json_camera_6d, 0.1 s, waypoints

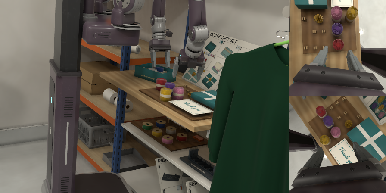R 177 -93 1739, -13 67 73, 99 6 12, 94. L 78 -150 1974, 6 99 -13, -94 2 -35, 61. Base. Camera 568, 10 -95 -30
{"right": {"position": [0.177, -0.093, 1.739], "rotation": [-0.041, -0.739, 0.672, 0.990, 0.059, 0.125], "gripper": 0.094}, "left": {"position": [0.078, -0.150, 1.974], "rotation": [0.340, -0.139, -0.930, -0.938, 0.015, -0.345], "gripper": 0.061}, "base": [0.000, 0.000, 0.000]}

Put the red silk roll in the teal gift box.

{"right": {"position": [0.177, -0.093, 1.739], "rotation": [-0.039, -0.738, 0.674, 0.990, 0.062, 0.126], "gripper": 0.094}, "left": {"position": [0.084, -0.139, 1.949], "rotation": [0.502, -0.157, -0.850, -0.852, 0.077, -0.518], "gripper": 0.061}, "base": [0.000, 0.000, 0.000]}
